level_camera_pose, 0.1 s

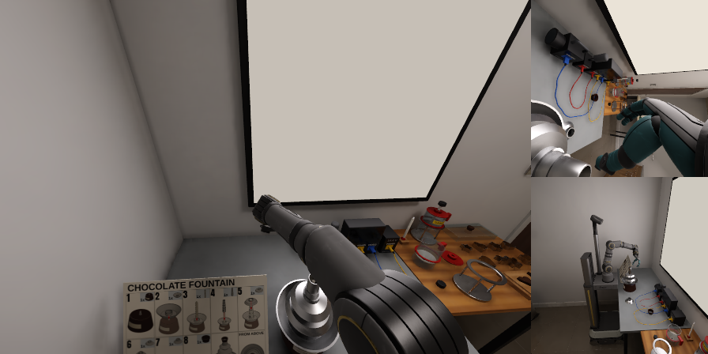R 154 448 357, 39 81 -44, 78 -4 63, 62, tips 13 2 104, 18 76 105, 4 77 105. Base. Camera 783, 0 47 88, 100 0 0
R539612339539581456578496563062t500500500i500500500m500500500 B500500500

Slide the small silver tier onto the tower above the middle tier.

R557616336523583450592497538062
